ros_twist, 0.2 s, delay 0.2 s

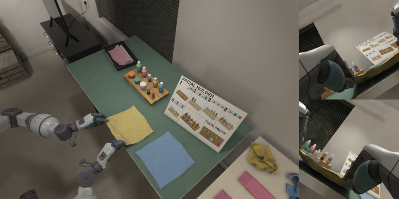R 814 -106 47, 81 13 -57, 56 9 82, 0, tips 19 48 153, 30 62 155, 6 62 155. L 817 94 48, 81 -14 -58, -57 10 -82, 0, tips 21 -49 154, 31 -65 156, 6 -62 155. Base. Camera 690 -558 1054, 37 48 -80, 79 -61 -1

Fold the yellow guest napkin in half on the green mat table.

right_twist: {linear: {x: 0.018, y: -0.003, z: 0.166}, angular: {x: -0.07, y: 0.43, z: -0.01}}
right_gripper: {position: 0.000}
right_thumb: {thumb_x: 0.004, thumb_y: 0.016, thumb_z: -0.006}
right_index: {index_x: 0.001, index_y: -0.005, index_z: -0.003}
right_middle: {middle_x: 0.003, middle_y: -0.005, middle_z: -0.003}
left_twist: {linear: {x: 0.017, y: 0.000, z: 0.175}, angular: {x: 0.08, y: 0.42, z: 0.00}}
left_gripper: {position: 0.000}
left_thumb: {thumb_x: 0.004, thumb_y: -0.013, thumb_z: -0.005}
left_index: {index_x: 0.001, index_y: 0.006, index_z: -0.003}
left_middle: {middle_x: -0.002, middle_y: 0.005, middle_z: -0.004}
cmd_vel: {linear: {x: 0.000, y: 0.000}, angular: {z: 0.00}}
